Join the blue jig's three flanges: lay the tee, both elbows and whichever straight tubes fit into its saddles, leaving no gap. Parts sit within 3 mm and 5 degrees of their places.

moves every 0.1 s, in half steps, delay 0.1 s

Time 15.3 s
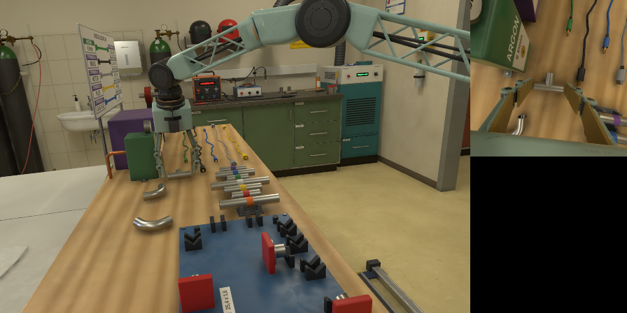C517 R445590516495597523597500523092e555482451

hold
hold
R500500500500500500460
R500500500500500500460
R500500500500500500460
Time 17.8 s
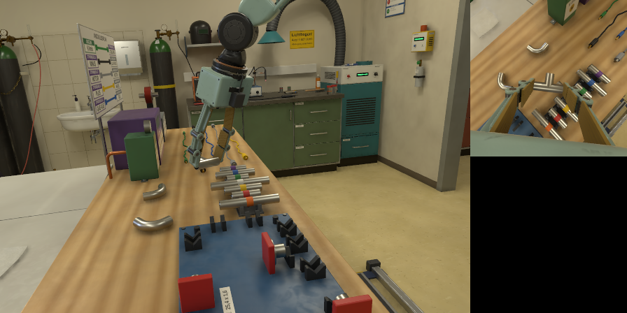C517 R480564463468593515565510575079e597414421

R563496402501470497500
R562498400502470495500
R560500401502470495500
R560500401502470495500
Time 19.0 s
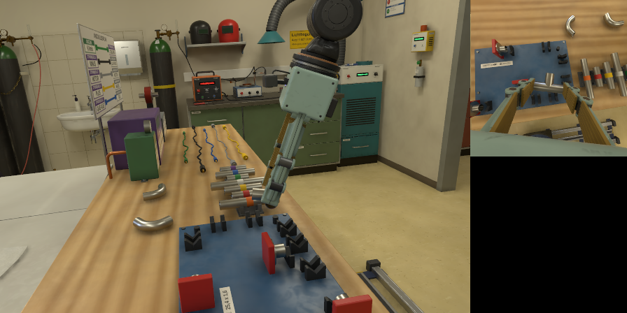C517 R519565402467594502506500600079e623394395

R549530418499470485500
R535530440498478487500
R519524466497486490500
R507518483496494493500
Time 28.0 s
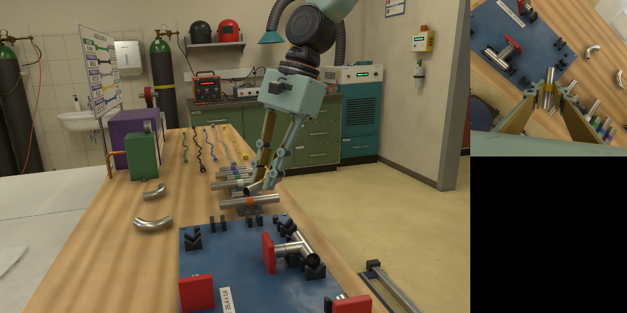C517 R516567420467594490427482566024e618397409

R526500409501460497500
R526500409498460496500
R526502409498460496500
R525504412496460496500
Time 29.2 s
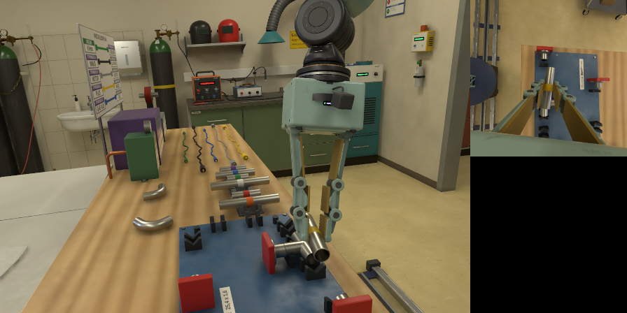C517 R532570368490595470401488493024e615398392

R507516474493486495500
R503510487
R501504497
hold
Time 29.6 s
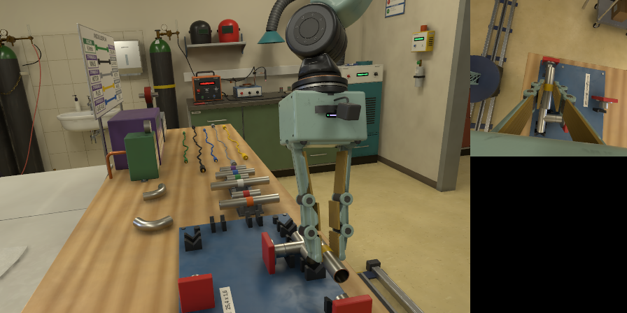C517 R534574361497594466402491482024e610401390

hold
hold
R500510500506500499500
R500520500512500501500
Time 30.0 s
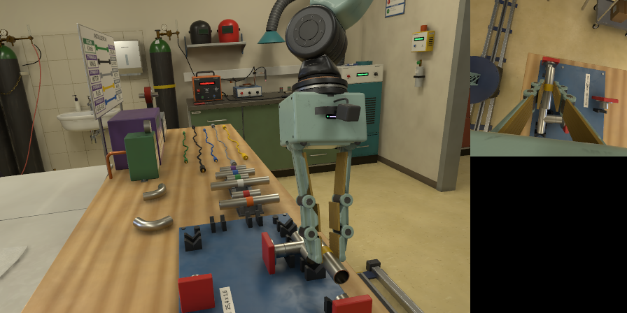C517 R534574361497594467402491483024e609402390

R499524498513500503500
R499518498511500504500
R501510497
R501506497
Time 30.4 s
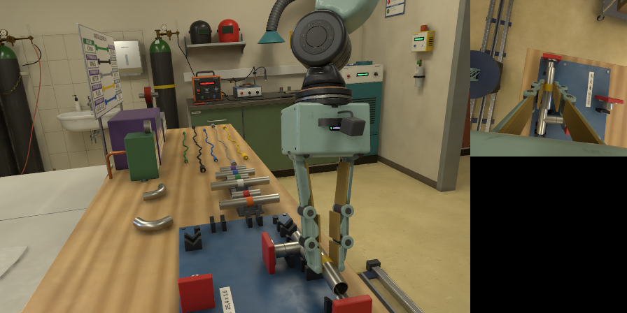C517 R534578360496596473402491482024e608402387

R502504499495500498500
R501508502490500498500
R499518503487500497500
R499524503491500500500
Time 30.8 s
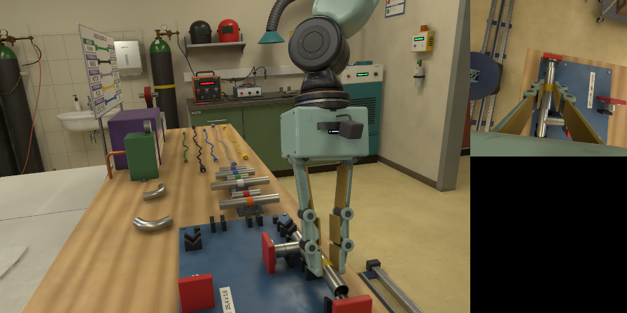C517 R534580361497595469402491482024e606403388

R499524503
R501518502498500501500
R500508500
R500504500
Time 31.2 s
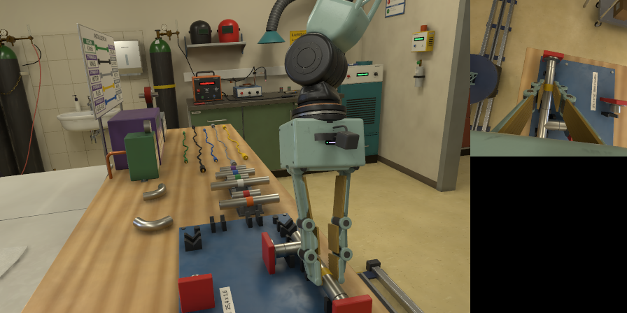C517 R534584361497594466402491482024e602406390

hold
hold
R500500500
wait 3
R500500500500500500510
R500500500500500500507
hold
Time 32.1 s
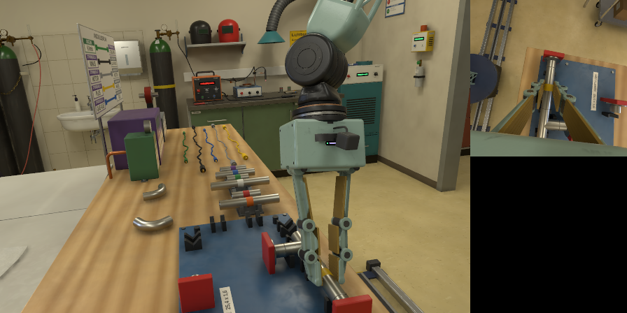C517 R534584361497594466402491482031e602406390

hold
R499490503
R501468511
R499446530501506502500
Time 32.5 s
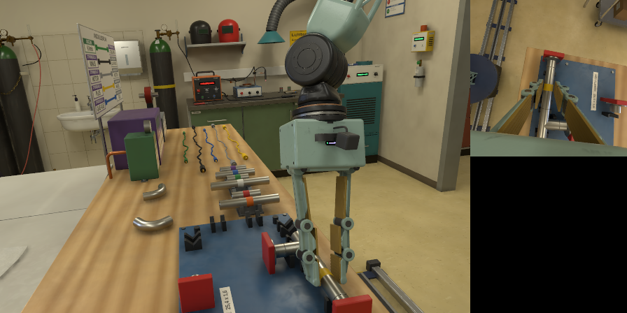C517 R534584361497594466402491482032e602406390

R493440562504518504500
R487450587505530506500
R482464598505536506500
R477476603506538504500
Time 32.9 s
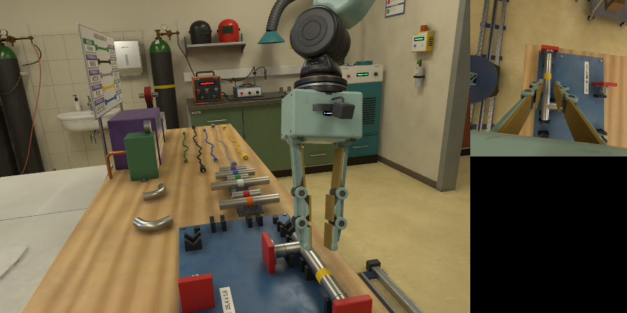C517 R533572375489594469401487497032e615398397

R475484604506540504500
R476488605506540504500
R478490605505540502500
R474494606505540502500
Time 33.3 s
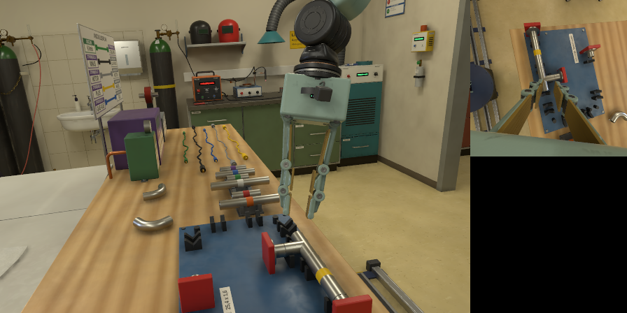C517 R528568396479595475404485524032e619397405

R474494606505542502500
R475496608504542503500
R475498608503542501500
R474500611500542500500
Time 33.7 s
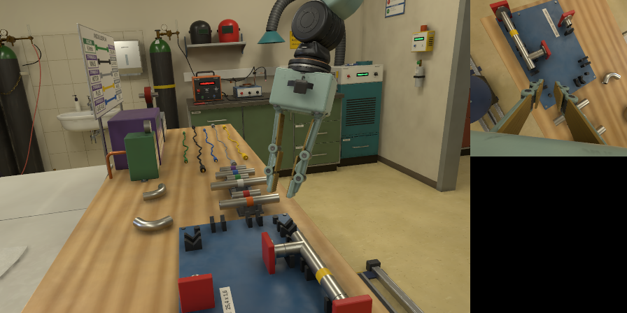C517 R523567417472594482415485550032e619397413

R473500612500540500500
R474502613500540500500
R472502614498542501500
R472504614498542501500
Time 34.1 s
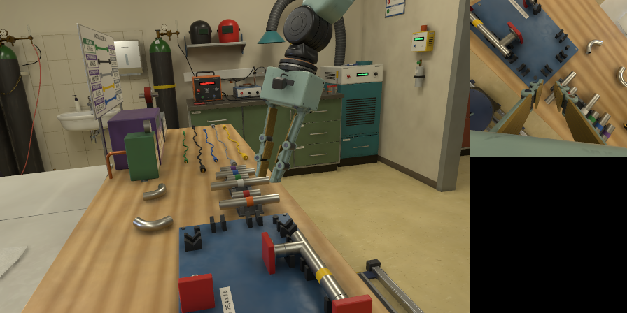C517 R517567440469594488432487572032e617400422

R470506615496540502500
R469508613496538502500
R470510615494538501500
R471512613493538499500
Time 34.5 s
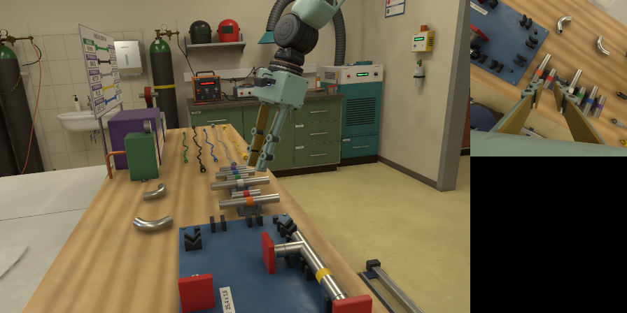C517 R512567460467594491451491587032e615404430

R469516613493538499500
R470520602493534499500
R474520582496526500500
R480520554498518501500
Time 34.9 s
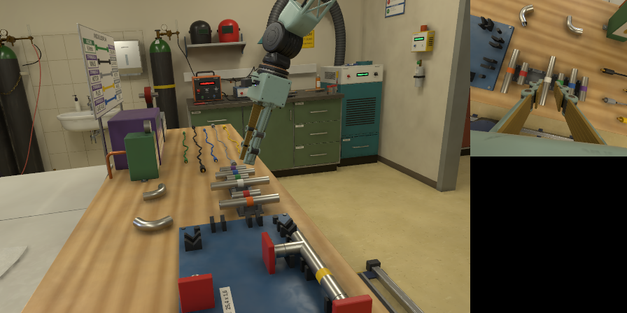C517 R506570483467594493475499597032e609412443

R488516526
R493510508501504502500
R496506502
R498502501
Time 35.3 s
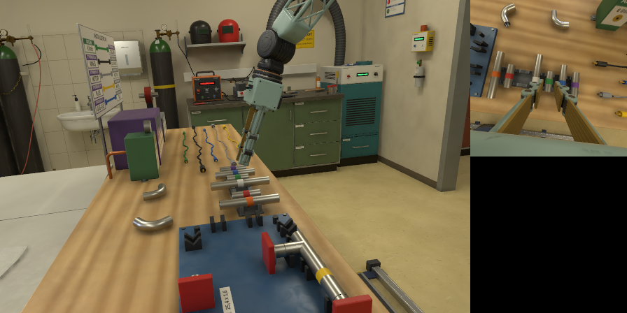C517 R503573490467594493482501598032e606416448

hold
hold
R493520499
R486540498
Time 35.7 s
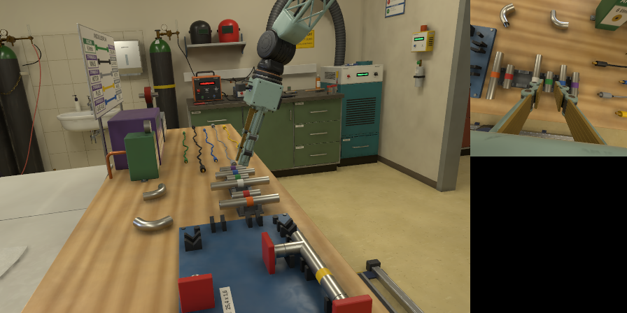C517 R503574490466594494483500599032e605417448

R480554496
R482546495
R487538497
R490530498
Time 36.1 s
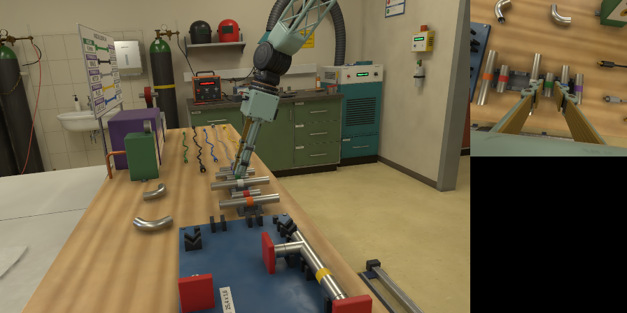C517 R499583490467594494483501598032e599423450

R495518498
R496510500
hold
R500500500
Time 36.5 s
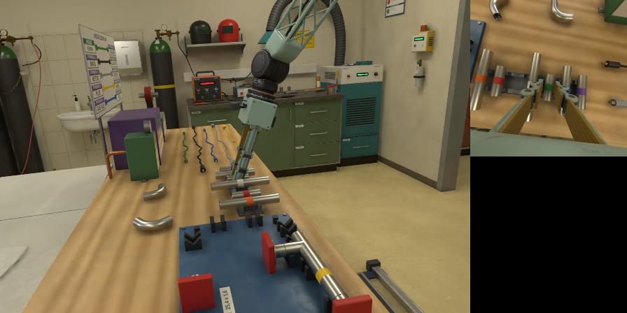C517 R498587489466594494483500599032e598424451

hold
hold
R500500500500500500468
hold
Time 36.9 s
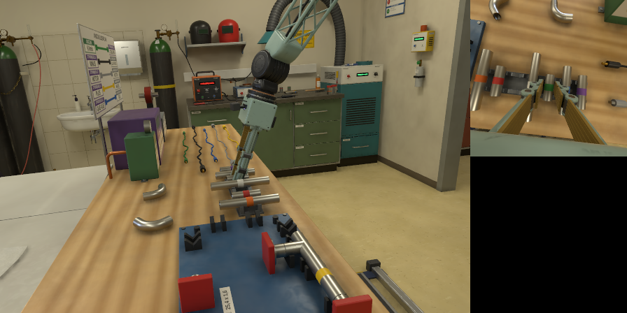C517 R498587489466594494483500599032e598424451

hold
hold
R500496500
R500474500
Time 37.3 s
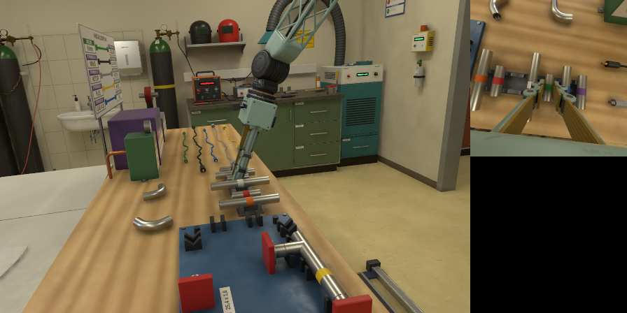C517 R498587489466594494483500599024e598424451

R501448497502502499500
R509434478502512499500
R514442455502526499500
R517458440502534499500
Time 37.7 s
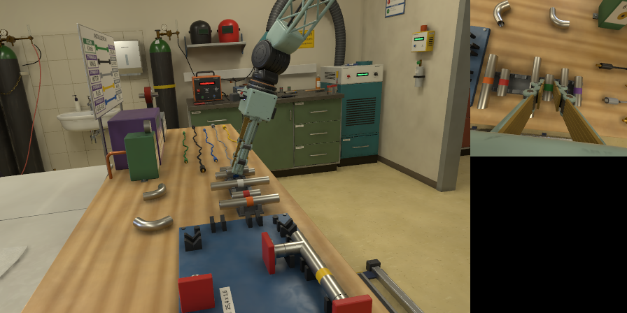C517 R499577487466594496489500599024e604416444

R520472437499534498500
R520484437496534497500
R520488437494534496500
R519490435494532496500
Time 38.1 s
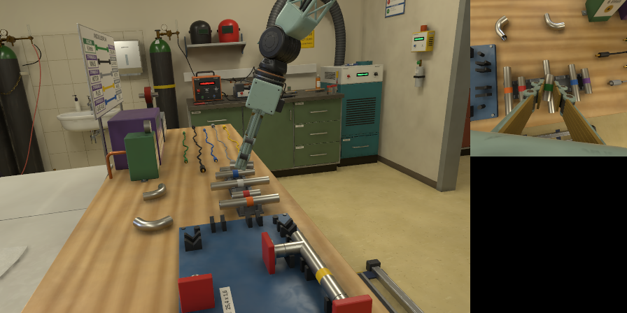C517 R503572474465594505514500599024e608409432

R520490437494532496500
R520492437493532499500
R520494437492532497500
R520496437490532498500
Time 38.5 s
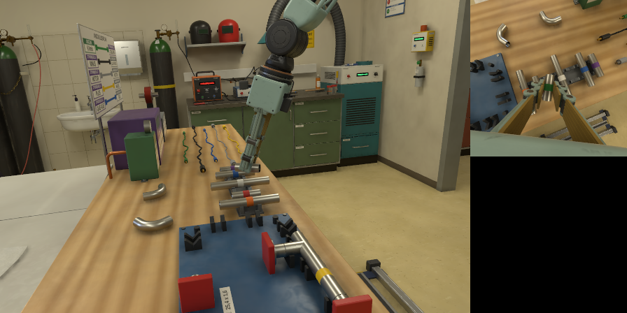C517 R507570462467594508534504594024e610405425

R520496437490532498500
R518498437492532497500
R520496437492532497500
R520498437492532497500
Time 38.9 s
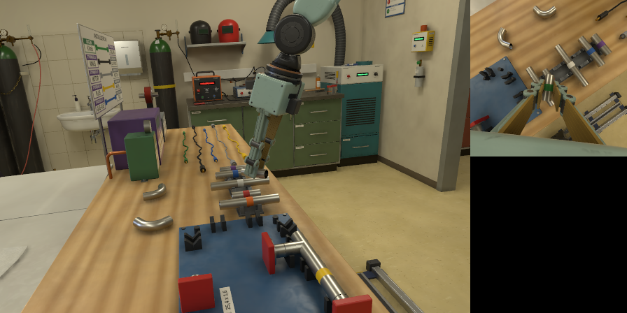C517 R511569448470595511557509582024e613401414

R520500437492532497500
R520500437493532495500
R520500437495530494500
R520502437496530493500
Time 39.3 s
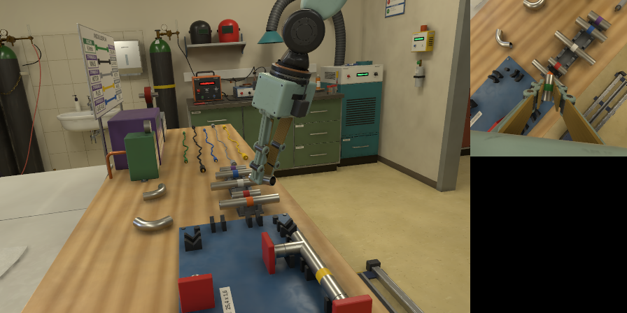C517 R516569435475596513575511566024e614400406

R520504437497530495500
R520504437500530496500
R522504436502530495500
R520504437504530494500
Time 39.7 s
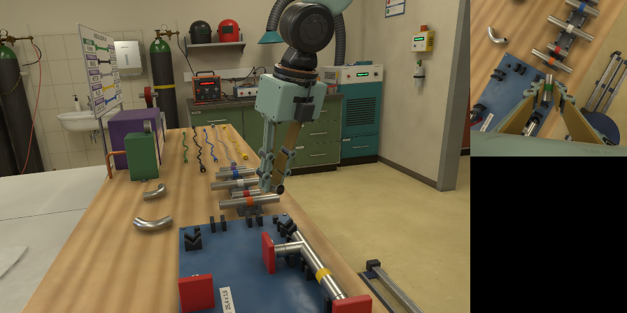C517 R520570422481596518587509548024e614399397

R520508437505530493500
R520510437509530496500
R519512439512528496500
R515512450512524496500
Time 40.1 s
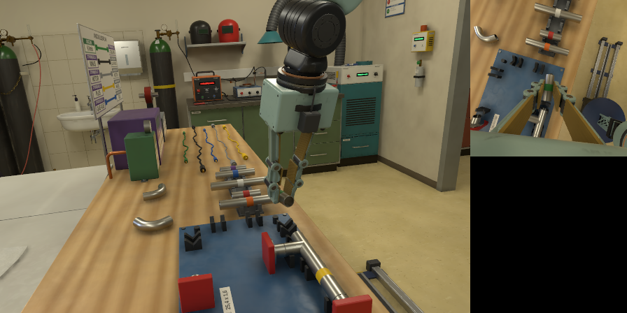C517 R524571409488596526596504528024e610401387

R511514463509518496500
R507514479504510496500
R504510489503504496500
hold
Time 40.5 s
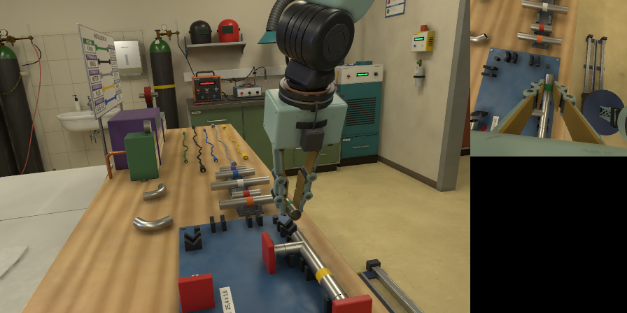C517 R526574402494594534598500518024e607403382

hold
hold
R500500500
hold
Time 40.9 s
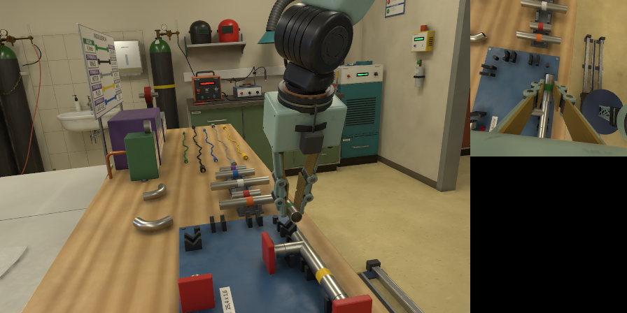C517 R527574402494594534598500517024e606404381

hold
R500500500
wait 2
R501516502
R501530502
R500542500
R501540497
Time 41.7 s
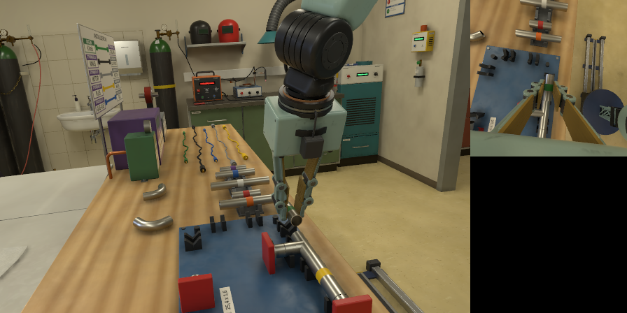C517 R527578402495594534598499517024e603406381

R499532498501500502500
R501522497
R501510497
R501506497
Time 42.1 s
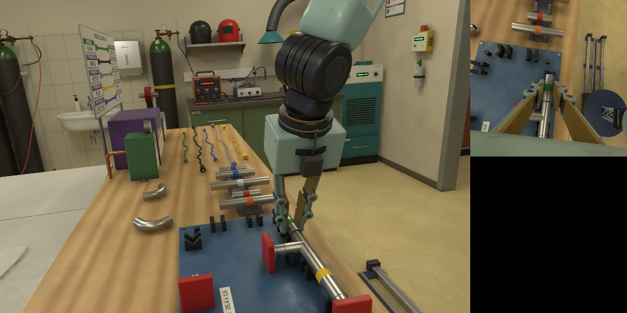C517 R527584402494594534599500517024e599409380

hold
hold
R500500500
hold
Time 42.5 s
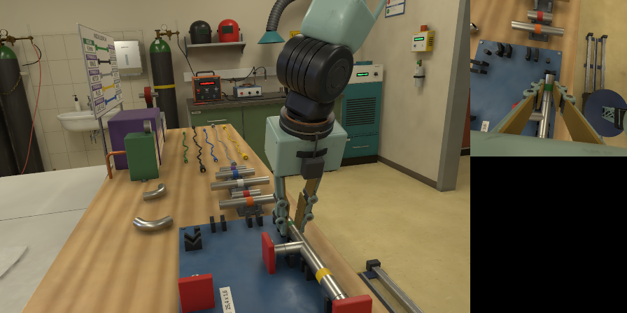C517 R527585401494594534599500517024e599409380

hold
hold
R500500500500500500512
hold
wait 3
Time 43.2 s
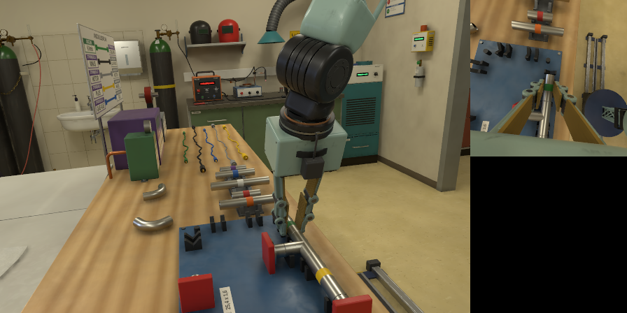C517 R527585401494594534599500517036e599409380

hold
R500498500
R501480493
R501456484498500501500
R486442498493506508500
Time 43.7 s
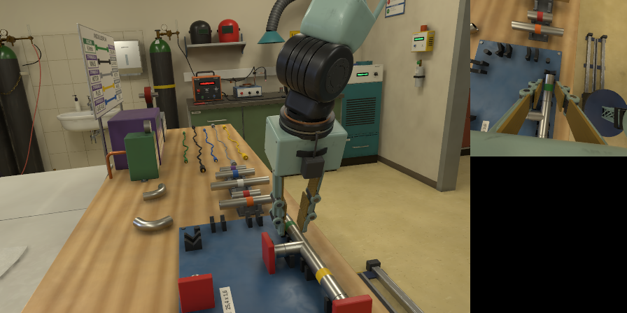C517 R527583401494594534599500517037e600408380

R463446525485512519500
R442460553478518524500
R430470566477522525500
R422482577479522521500
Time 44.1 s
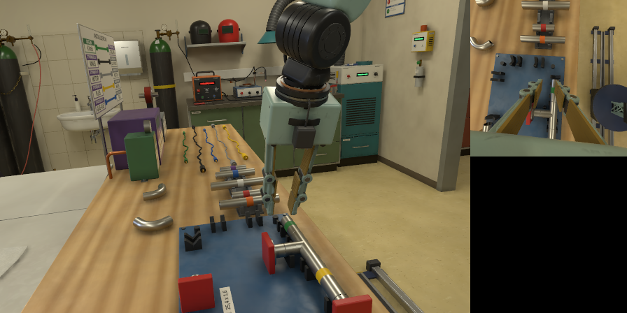C517 R519572406485596525599513507037e608402389

R422488581483522520500
R421490584485524519500
R419492585488524517500
R419496585489522514500
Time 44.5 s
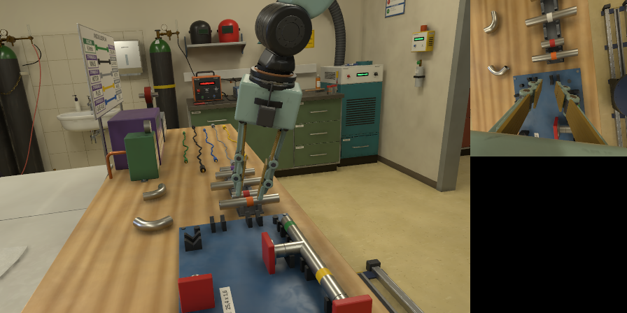C517 R502569422478596516596524488037e604405401

R419500585490520512500
R420500586491520509500
R419500585490520507500
R421504584488518504500
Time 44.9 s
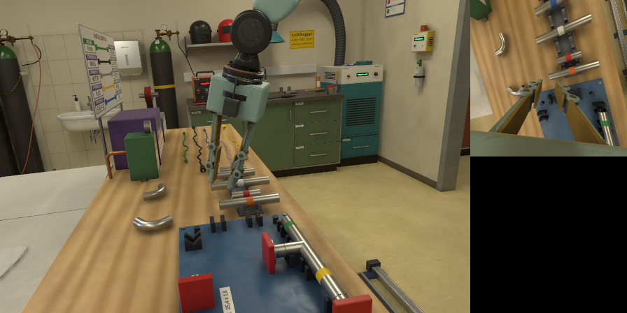C517 R486568439475596511592527472037e595413413

R422504585487518502500
R419508585485516501500
R420508582483514497500
R420512582479512497500
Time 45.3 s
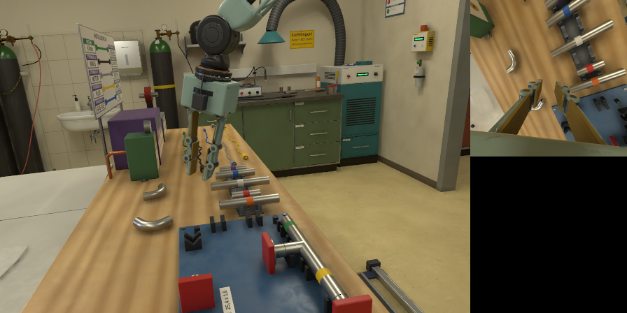C517 R471569454478597505588522459037e586423422

R420514582477510498500
R425514575475506499500
R434516564478502500500
R439518557479500502500
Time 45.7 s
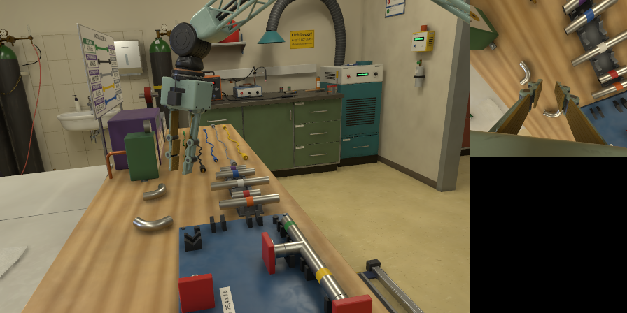C517 R454571472483598488586509450037e570450442

R444518550479498503500
R449522545479496503500
R458524536482496504500
R465524528487496504500
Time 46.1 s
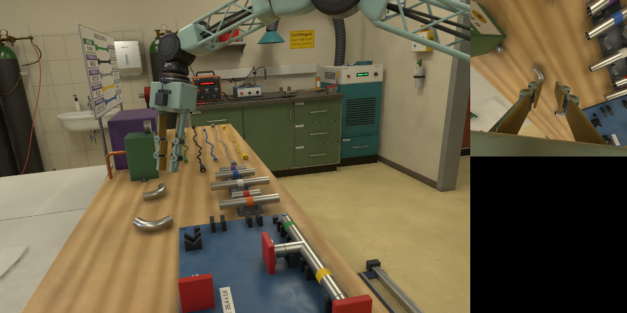C517 R444573481485596476587502450037e562469452

R476520514491496504500
R487518504
R496512500497500504500
R497504499
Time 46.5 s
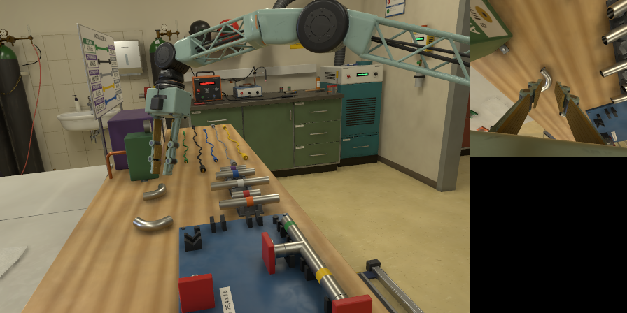C517 R439578485484594470588499453037e558485458

hold
hold
R499504498500500500507
R496520493
